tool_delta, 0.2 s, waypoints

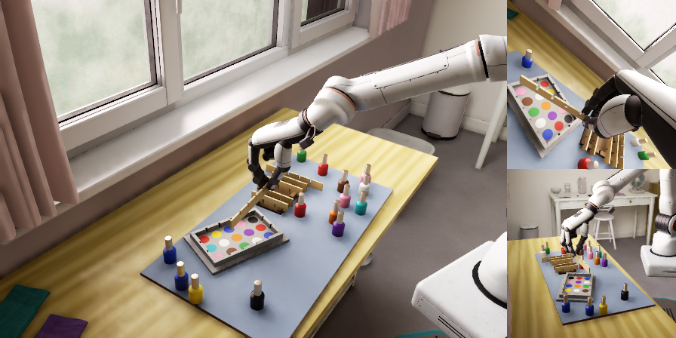R 57 643 939, -4 100 3, -87 -5 50, 0, tips 21 57 176, 34 76 178, 9 77 177, -15 61 80, -31 59 73. Camera 782, 2 54 84, 100 -3 0

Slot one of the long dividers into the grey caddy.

R513490506500500518501t502518494i498491497m499491495r500500500l501499501
